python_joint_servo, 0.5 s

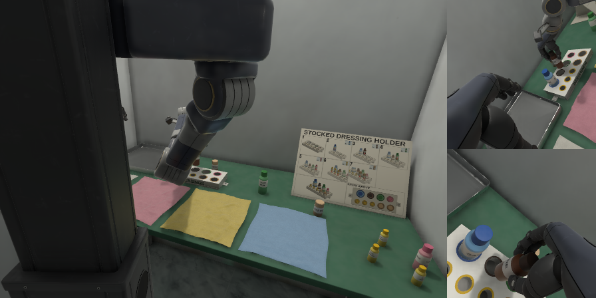R joints -42 42 42 72 -39 -69 18, 615 -97 127, -1 0 -100, 96 -29 -1, 26, tips 15 26 124, 24 67 125, 7 66 125, -10 43 56, -22 42 51. L joints 12 44 19 90 43 -115 -57, 522 238 287, 15 -21 -97, -56 79 -26, 96, tips 15 12 123, 21 -106 124, 4 -106 125, -13 -107 122, -28 -104 102. Torso joints 639. Base. Camera -396 -202 541, 93 -2 -36, -1 -100 3
right.servo_j([-0.731, 0.735, 0.742, 1.255, -0.678, -1.199, 0.320])
right.gripper.move(0.026)
right.move_thumb(0.015, 0.026, 0.124)
right.move_index(0.024, 0.067, 0.125)
right.move_middle(0.007, 0.066, 0.125)
right.move_ring(-0.010, 0.043, 0.056)
right.move_little(-0.022, 0.042, 0.051)
left.servo_j([0.208, 0.762, 0.337, 1.571, 0.754, -2.013, -0.994])
left.gripper.move(0.096)
left.move_thumb(0.015, 0.012, 0.123)
left.move_index(0.021, -0.106, 0.124)
left.move_middle(0.004, -0.106, 0.125)
left.move_ring(-0.013, -0.107, 0.122)
left.move_little(-0.028, -0.104, 0.102)
torso.move(0.639)
base.move(0.000, 0.000, 0.000)

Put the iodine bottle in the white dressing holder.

right.servo_j([-0.699, 0.750, 0.725, 1.120, -0.706, -1.102, 0.389])
right.gripper.move(0.011)
right.move_thumb(0.017, 0.043, 0.120)
right.move_index(0.023, 0.059, 0.122)
right.move_middle(0.006, 0.057, 0.122)
right.move_ring(-0.010, 0.044, 0.056)
left.servo_j([0.208, 0.762, 0.337, 1.572, 0.755, -2.014, -0.993])
